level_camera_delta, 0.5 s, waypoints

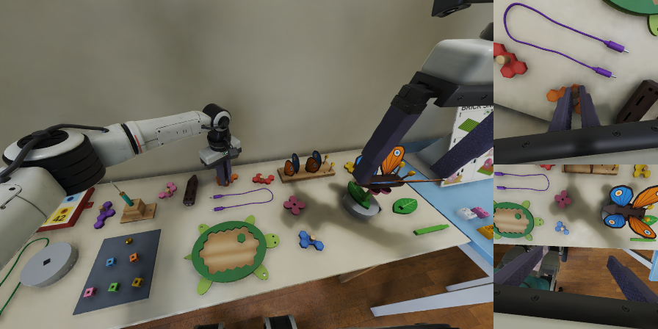R 249 190 180, 0 100 0, 100 0 8, 128. L -80 476 401, 0 100 0, -75 0 -66, 14. Base. Camera 499, 0 70 72, 100 0 0

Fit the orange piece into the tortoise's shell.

L500481498500495500486 B500500500
